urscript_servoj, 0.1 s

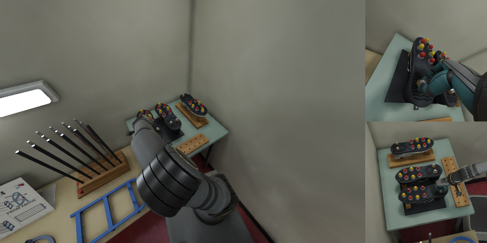R joints -93 28 -70 117 2 25 43, 462 172 936, -1 0 -100, 97 -23 -1, 4, tips 12 28 104, 13 52 104, 6 38 53. Torso joints 520. Base. Camera 13 134 1490, 63 -21 -75, -32 -95 0
servoj([-1.6202, 0.4816, -1.2227, 2.0393, 0.0343, 0.4404, 0.7558])
rq_move(242)
set_thumb([0.012, 0.028, 0.104])
set_index([0.013, 0.052, 0.104])
set_middle([0.006, 0.038, 0.053])
set_torso([0.520])
set_base([0.000, 0.000, 0.0000])

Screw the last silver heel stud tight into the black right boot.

servoj([-1.6094, 0.8104, -1.2881, 1.8078, 0.1993, 0.8528, 1.1901])
rq_move(255)
set_thumb([0.018, 0.062, 0.085])
set_index([0.019, 0.022, 0.088])
set_base([0.000, 0.000, -0.0001])
